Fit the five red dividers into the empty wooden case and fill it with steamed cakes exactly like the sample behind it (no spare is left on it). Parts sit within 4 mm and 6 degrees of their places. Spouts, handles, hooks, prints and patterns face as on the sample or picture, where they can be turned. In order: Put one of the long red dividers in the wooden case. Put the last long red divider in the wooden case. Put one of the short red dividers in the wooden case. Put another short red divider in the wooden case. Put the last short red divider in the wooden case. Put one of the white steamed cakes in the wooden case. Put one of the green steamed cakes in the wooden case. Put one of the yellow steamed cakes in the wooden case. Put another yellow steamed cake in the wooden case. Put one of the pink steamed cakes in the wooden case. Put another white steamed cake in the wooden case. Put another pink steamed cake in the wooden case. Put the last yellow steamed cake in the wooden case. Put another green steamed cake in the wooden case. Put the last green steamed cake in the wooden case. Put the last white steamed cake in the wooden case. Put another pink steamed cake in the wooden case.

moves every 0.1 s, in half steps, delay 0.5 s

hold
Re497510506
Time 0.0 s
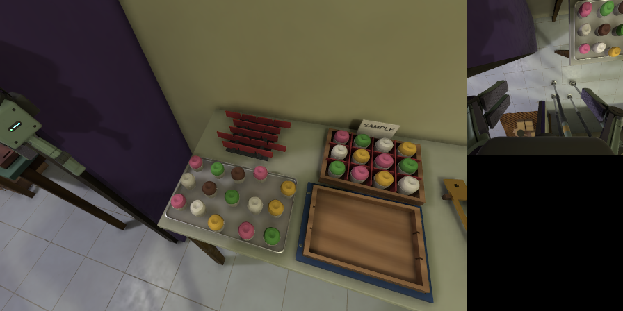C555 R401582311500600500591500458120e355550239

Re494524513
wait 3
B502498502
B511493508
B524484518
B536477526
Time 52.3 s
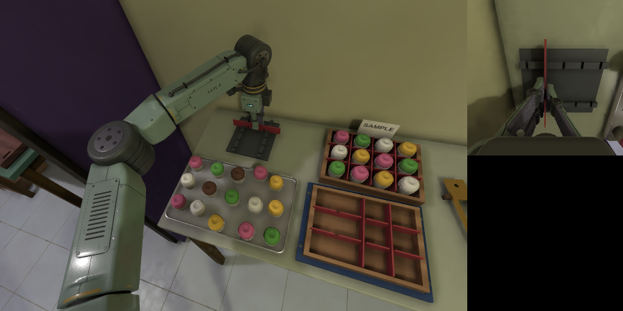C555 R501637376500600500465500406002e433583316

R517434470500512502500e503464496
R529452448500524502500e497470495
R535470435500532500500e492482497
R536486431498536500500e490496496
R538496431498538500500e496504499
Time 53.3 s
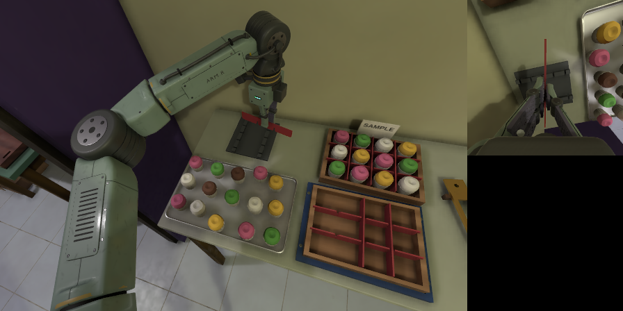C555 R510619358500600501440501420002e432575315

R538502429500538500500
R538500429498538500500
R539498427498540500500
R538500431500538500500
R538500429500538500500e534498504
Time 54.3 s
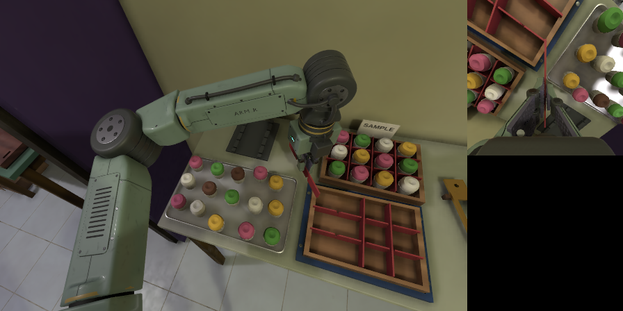C555 R530619320500600501402500481002e441576316

R536520433498534500500
R532532441500528500500
R520536465500516500500
R508532487
R500520498
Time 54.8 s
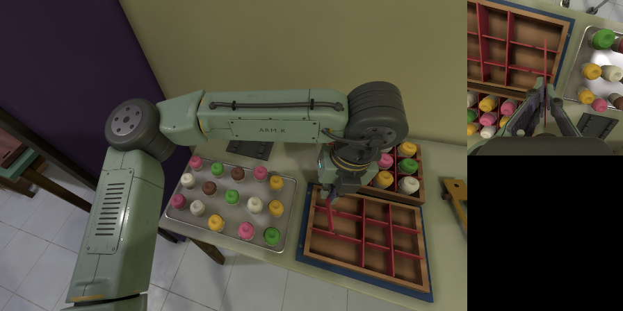C555 R539620302500600501401500514002e450571316

hold
hold
R500500500
hold
R500504500
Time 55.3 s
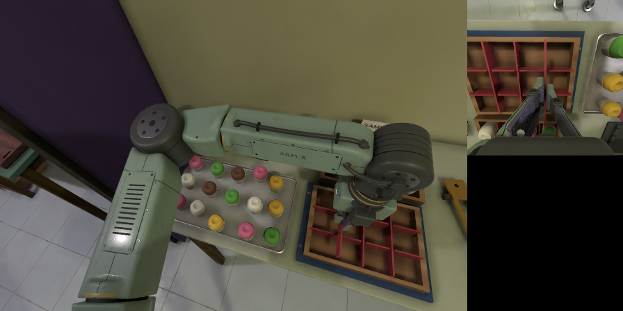C555 R545628292500600500405500531002e458575316

R500506500
R500510500
R500510500
R500510500
R500512500
R500512500e500500500
R500512500e500500500
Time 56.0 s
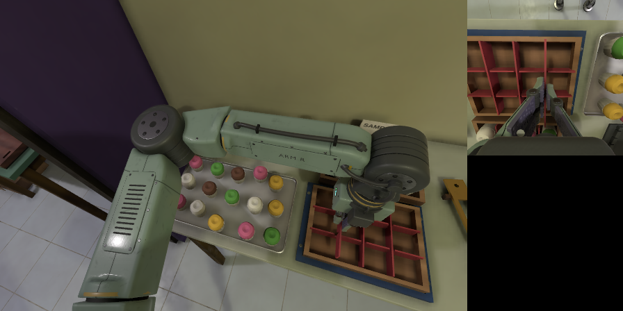C555 R545629292500600500405500531002e458576316

R500512500e496504501
R500514500e496506501
R500514500
R500514500
R500514500
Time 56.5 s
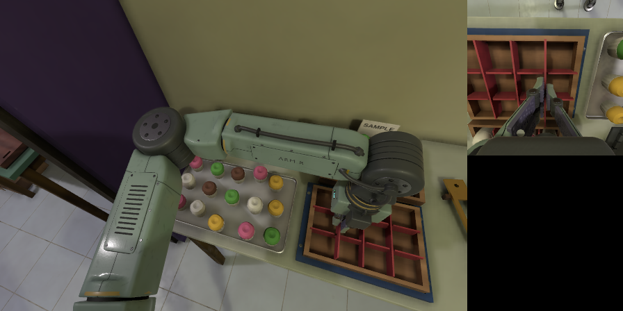C555 R545632292500600500405500531002e458578316

R500514500
R500514500
R500514500
R500512500
R500500500
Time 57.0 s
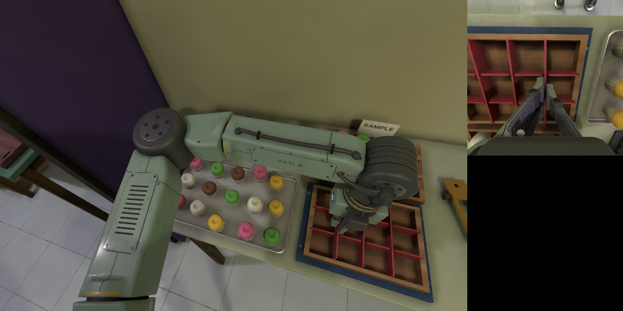C555 R545635292500600500405500530002e458579317

hold
hold
hold
hold
hold
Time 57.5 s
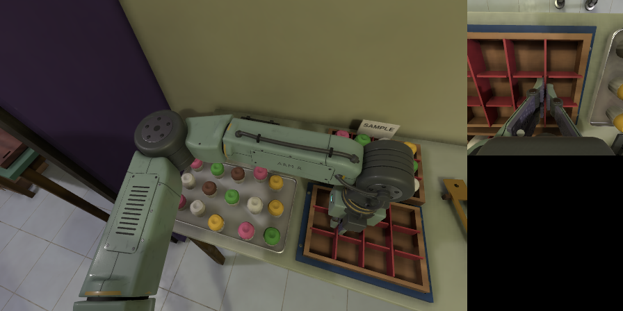C555 R545636292500600500405500530002e458580317

R500500500500500500512
hold
hold
hold
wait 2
R500484500
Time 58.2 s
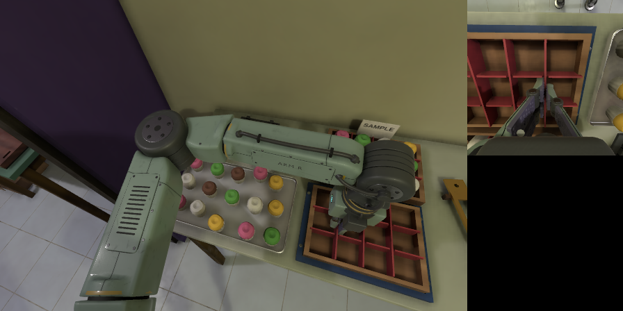C555 R545636292500600500405500530006e458580317

R498466500
R496448499
R494440501500498500536e494468497
R487452504500484500500e490470496
R481470507500470500500e478478498
R474484508500464500500e472486499
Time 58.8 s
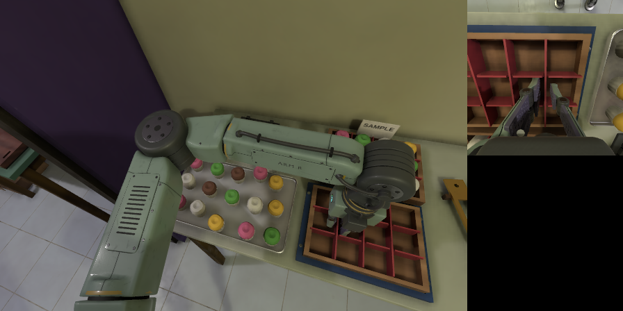C555 R545635292500600500405500530018e458579317

R470488509500460500500e468488499
R470492507500460500500e468490499
R468494507500460500500e470490497
R468496507500460500500e468492497
R468498509500460500500e466492496
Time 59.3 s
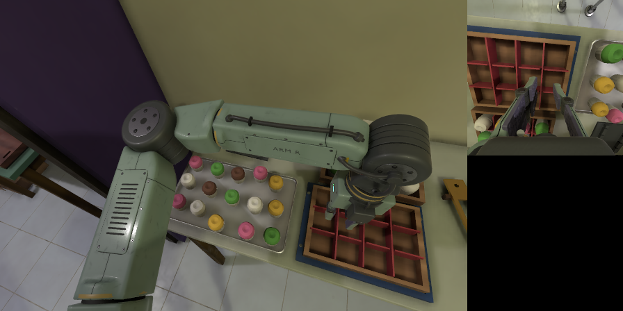C555 R542623293500600500402500520033e455573316

R470498509500462500500e466492496
R468500509500460500500e468492495
R468500509498460502500e466492494
R468500509498460502500
R468500509500460500500
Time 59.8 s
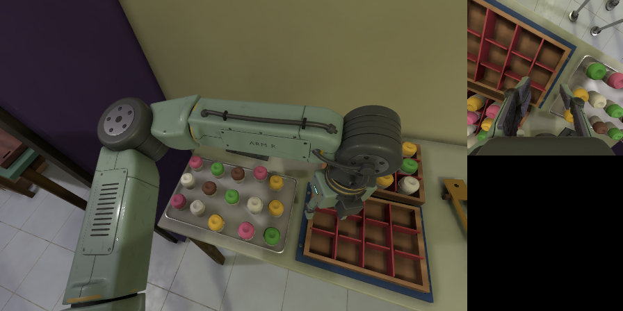C555 R533621295500600501402500482054e446570316

R468500507500460500500
R468500507500462500500
R468500509500460500500e466486488
R468500509500460500500
R468500509500460500500
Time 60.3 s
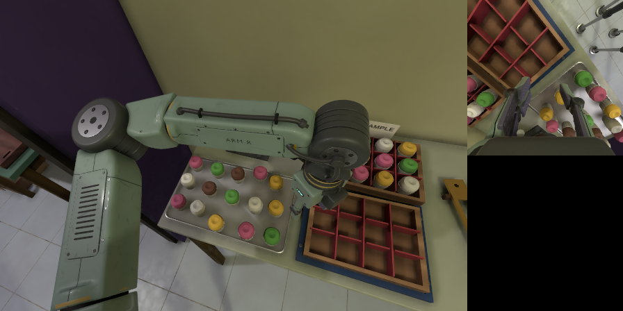C555 R525621298500600500415500448054e437568314

R468500509500462500500
R468500509500460500500
R468500507500460500500e468486484
R470500507500462502500
R468502509500462502500
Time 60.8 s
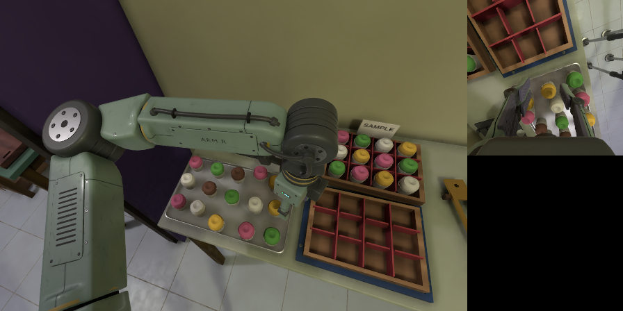C555 R517621300500600500440500420054e427566312

R468504509500460500500
R468504509500460500500
R468504509500460500500e469488481
R470508507500460500500e471488481
R472512508500462500500e472494483
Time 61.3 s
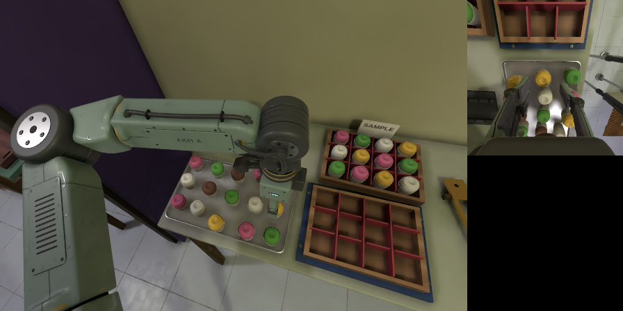C555 R508621302500600500473500404054e418563308

R479516507500466500500e480500488
R485518506500470500500e485500491
R491512503500482500500e493498495
hold
hold
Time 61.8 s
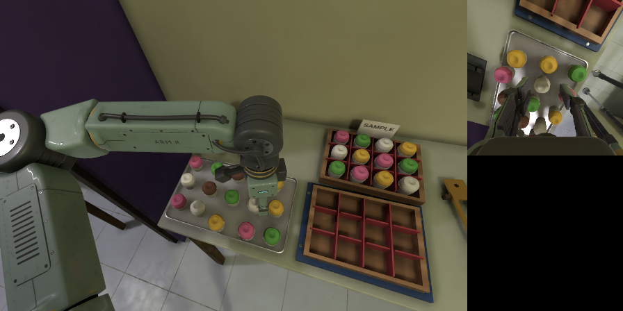C555 R499622305500600500514500401054e408561303

hold
R502516500
R502532502
R504538503
R502536502
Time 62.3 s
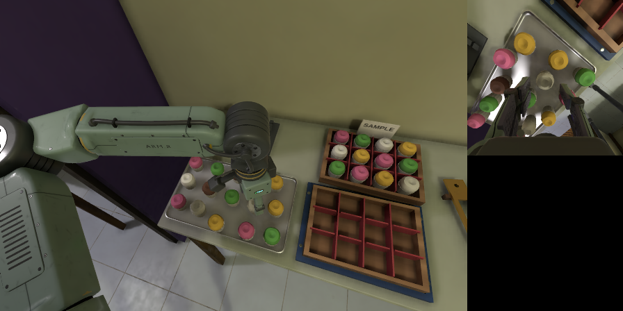C555 R496625306500600500531500405054e406561302

R502522500
hold
hold
R500500502500500500483
R500500502
